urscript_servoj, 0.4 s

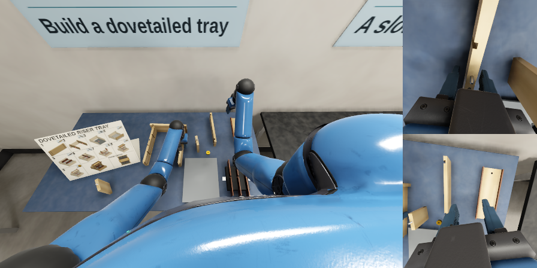R joints 18 23 109 1 -115 -17, 562 -365 261, 30 -7 -95, -1 -100 7, 49. L joints -28 27 62 0 -90 8, 540 -25 42, 0 0 -100, -34 -94 0, 42. Torso joints 763. Base. Camera 98 -22 855, 51 -17 -84, -31 -95 0
servoj([0.3106, 0.4021, 1.9079, 0.0242, -2.0003, -0.3019]) # right
rq_move(122) # right
servoj([-0.4826, 0.4798, 1.0905, -0.0007, -1.5675, 0.1369]) # left
rq_move(141) # left
set_torso([0.763])
set_base([0.000, 0.000, 0.0000])

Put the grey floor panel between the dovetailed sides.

servoj([0.3008, 0.1200, 2.1725, 0.1027, -2.0004, -0.6165]) # right
rq_move(119) # right
servoj([-0.4898, 0.4064, 1.4416, 0.0007, -1.8435, -0.0215]) # left
rq_move(119) # left
set_base([0.000, 0.000, 0.0002])
